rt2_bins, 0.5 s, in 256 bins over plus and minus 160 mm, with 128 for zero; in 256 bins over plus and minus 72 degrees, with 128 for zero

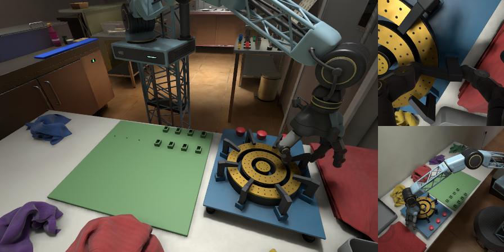R 398 844 117, -1 2 -100, -54 84 2, 54, tips 0 -40 176, 30 95 176, 0 37 178, -30 95 176. Camera 889 744 533, -70 -39 -60, -47 88 -3

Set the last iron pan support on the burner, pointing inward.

0 128 129 131 128 128 128 157 128 118 130 128 129 128 128 142 130 128 128 128
